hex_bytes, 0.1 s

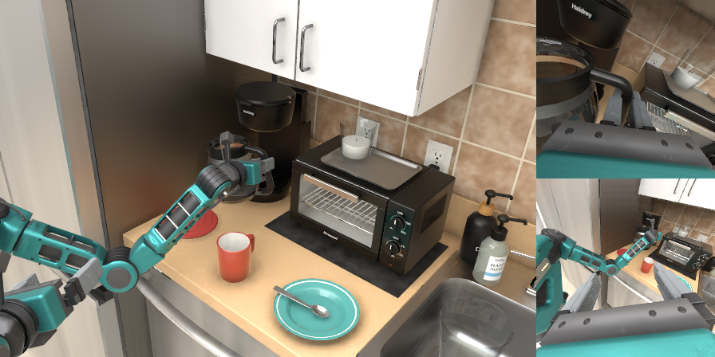R -291 519 595, 11 25 96, 94 -33 -2, 94. L 9 628 1166, 55 20 81, 83 -23 -51, 18. Camera 838, 1 50 87, 100 -3 0

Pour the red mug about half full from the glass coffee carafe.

8008007FF8008008000008648ED76A7F680A756FFF
